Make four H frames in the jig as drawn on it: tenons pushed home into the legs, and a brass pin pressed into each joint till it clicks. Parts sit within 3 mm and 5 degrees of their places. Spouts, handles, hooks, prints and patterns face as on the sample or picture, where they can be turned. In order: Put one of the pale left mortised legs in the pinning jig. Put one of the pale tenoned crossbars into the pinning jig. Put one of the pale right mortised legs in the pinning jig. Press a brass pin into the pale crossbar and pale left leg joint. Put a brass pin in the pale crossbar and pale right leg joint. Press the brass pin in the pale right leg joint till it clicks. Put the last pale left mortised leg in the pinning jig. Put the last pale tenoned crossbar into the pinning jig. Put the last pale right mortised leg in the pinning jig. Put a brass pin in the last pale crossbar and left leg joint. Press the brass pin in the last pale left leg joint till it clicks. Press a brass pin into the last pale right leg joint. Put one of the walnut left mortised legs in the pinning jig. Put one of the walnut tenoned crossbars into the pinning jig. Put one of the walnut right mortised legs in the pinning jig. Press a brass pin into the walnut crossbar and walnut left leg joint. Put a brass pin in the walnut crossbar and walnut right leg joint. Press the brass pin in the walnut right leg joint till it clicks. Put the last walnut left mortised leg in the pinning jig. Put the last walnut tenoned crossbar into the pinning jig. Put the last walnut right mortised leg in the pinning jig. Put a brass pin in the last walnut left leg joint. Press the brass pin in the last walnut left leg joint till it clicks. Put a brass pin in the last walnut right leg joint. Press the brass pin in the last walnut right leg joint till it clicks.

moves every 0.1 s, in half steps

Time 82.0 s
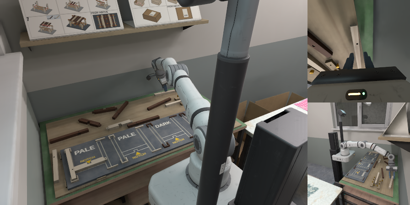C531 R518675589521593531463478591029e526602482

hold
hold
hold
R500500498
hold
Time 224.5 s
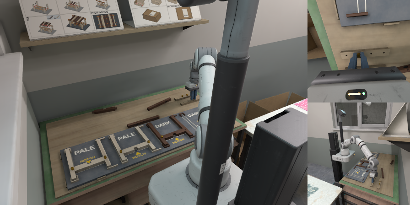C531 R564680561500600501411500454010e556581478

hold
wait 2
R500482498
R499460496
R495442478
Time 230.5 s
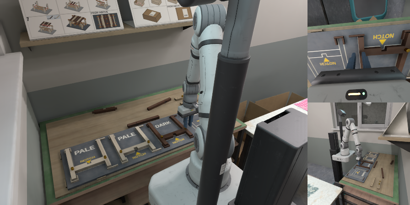C531 R543674478500600501411500454018e545533436

R500524502
R498522501
hold
hold
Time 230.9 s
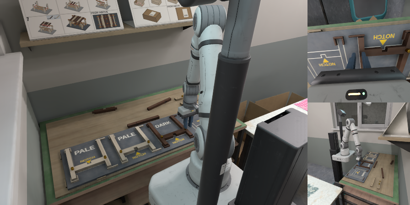C531 R543675478500600501411500454018e545534437

R498506501
R497492503500502498500
R488482506500508500500
R478474507500516500506
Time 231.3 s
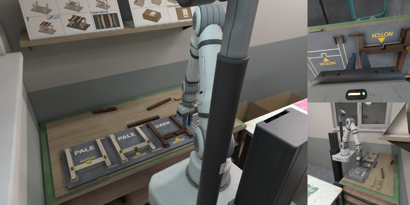C531 R542674478500600500410500456018e545533435

R466482513502526500500
R457492519502534500500
R450500521500538500500
R448500521500538500500
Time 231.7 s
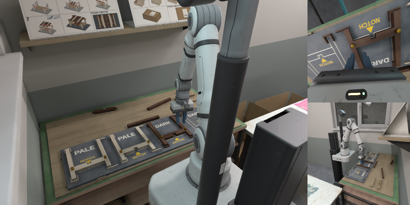C531 R533672482500600501402500479024e541533435

R448500521500538500500
R448500521500540500500
R448500521500540502500
R448500521500540502500
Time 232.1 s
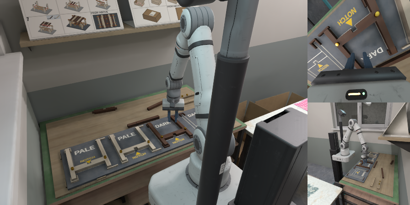C531 R522672486500600501400500507024e535535437

R448500521500538500500
R448500521500538500500
R448500521500540500500
R448500521500540502500
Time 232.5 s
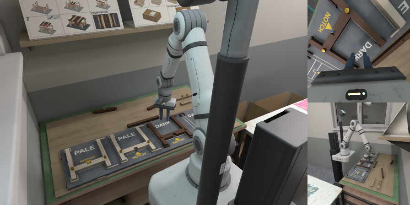C531 R511672491500600501406500534024e530538439

R448500521500540500500
R448500521500538500500
R448500521502538500500
R450500521501538502500
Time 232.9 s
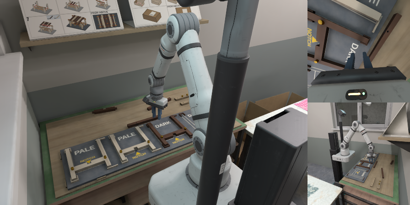C531 R501671495500600501419500558024e524540441

R448500521500540502500
R448500521500540500500
R448500521500540500500
R450504519500538500500
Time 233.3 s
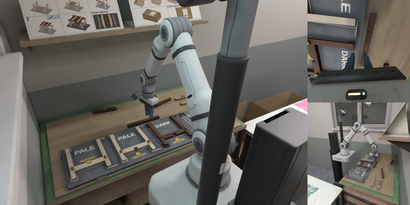C531 R490672499500600501438499579024e519544444

R455512518500534500500
R461522516500528500500
R473524510501520502500
R486522507501512502500
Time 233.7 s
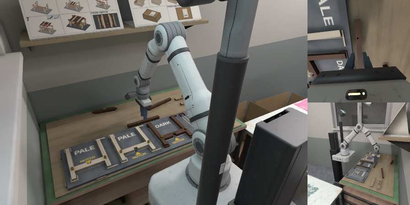C531 R483676502500600501453499588024e514549447

R495516503
hold
R500502500
hold
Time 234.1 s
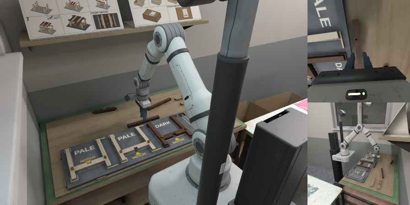C531 R483677503499600501454499589024e513550448

hold
R500514500
R500526498
R500532498
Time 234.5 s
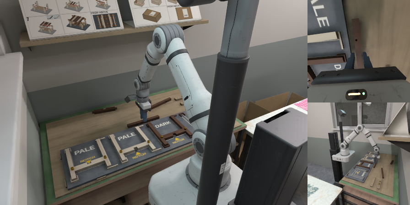C531 R483681503499600501454499589024e512551449

R500528500500500498476
R500520500
R500510500
hold
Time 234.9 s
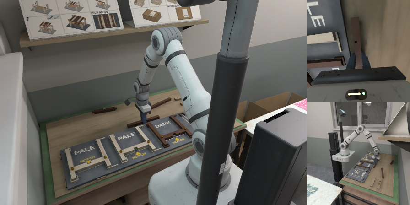C531 R483684502500600501454499589017e511554451

hold
R500500500
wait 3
R500480500
R502458500500498500500
R513438499500492500500
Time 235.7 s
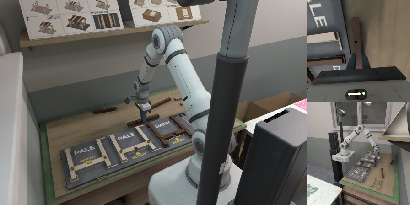C531 R483682503500600501454499589016e512552449

R523434497498486500500
R540454495498476500500
R551478493500466500500
R557496493500462500500
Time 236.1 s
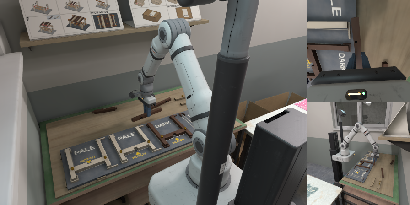C531 R490671502500600501440499580016e518545445

R559498495500460500500
R559500493500460500500
R559498493500460500500
R559498493500462500500
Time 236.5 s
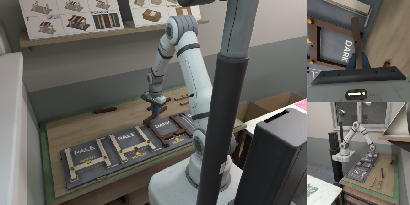C531 R500671500500600501422499563016e525542444

R559500493500462500500
R559500495500462500500
R559500495500460498500
R559500493500460498500
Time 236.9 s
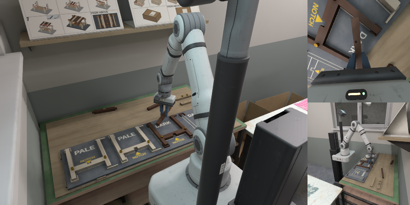C531 R514671499500600501407499537016e531540443

R559500493500460500500
R559498493500462500500
R559498493500462500500
R559500493500460498500
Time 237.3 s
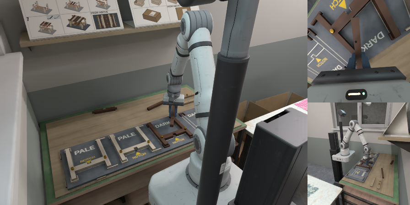C531 R526671498499600501400499510016e537539443

R559500493500460498500
R559500495500460500500
R559498493500462500500
R559500493500462500500
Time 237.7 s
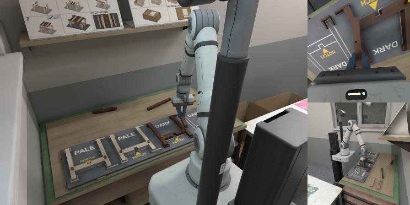C531 R538671496499600501402500482016e543538442

R557504495500462498500
R552512496500464498500
R544520496499470498500
R530524495498480500500
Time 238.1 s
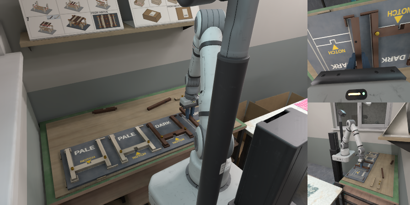C531 R549673495500600501409500458016e548538443

R517524498500490500500
R506516499500496500500
R502508500
R500502500
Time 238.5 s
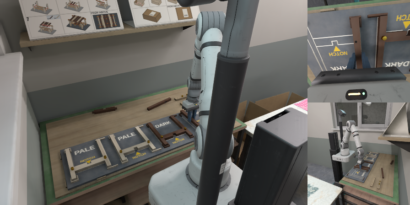C531 R551677495500600500411500454016e549540446

hold
hold
hold
R500506500502500500500
R500512500
